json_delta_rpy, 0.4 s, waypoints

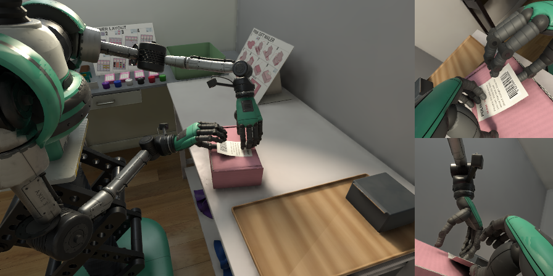R 461 -34 897, 89 -21 -40, 36 -21 91, 45, tips 16 16 125, 21 75 125, 4 76 125, -12 76 122, -27 78 109. L 545 -20 873, 2 9 -100, 16 98 9, 57, tips 15 -11 124, 20 -84 125, 4 -83 125, -13 -83 122, -28 -85 109. Base. Camera 274 -613 1346, 20 78 -59, 96 -27 -3

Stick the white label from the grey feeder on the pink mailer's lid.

{"right": {"position": {"x": 1.3, "y": -0.3, "z": -0.7}, "rotation": {"roll": 0.0, "pitch": 0.1, "yaw": 0.0}, "grip": 0.44, "thumb": {"thumb_x": -1.0, "thumb_y": 3.0, "thumb_z": 0.0}, "index": {"index_x": 0.0, "index_y": 0.2, "index_z": 0.0}, "middle": {"middle_x": 0.0, "middle_y": -0.7, "middle_z": 0.7}, "ring": {"ring_x": 0.0, "ring_y": 0.2, "ring_z": 0.0}, "little": {"little_x": 0.0, "little_y": 0.2, "little_z": 0.0}}, "left": {"position": {"x": 0.8, "y": 1.6, "z": -5.0}, "rotation": {"roll": 0.7, "pitch": 0.2, "yaw": 0.2}, "thumb": {"thumb_x": 0.2, "thumb_y": 0.5, "thumb_z": 0.0}, "index": {"index_x": 0.0, "index_y": 1.0, "index_z": 0.0}, "middle": {"middle_x": -0.9, "middle_y": -0.7, "middle_z": 1.9}, "ring": {"ring_x": 0.0, "ring_y": -0.6, "ring_z": 0.0}, "little": {"little_x": 0.2, "little_y": 0.6, "little_z": -0.1}}, "base": {"forward": 0.1, "left": 0.0, "turn_left": 0.0}}
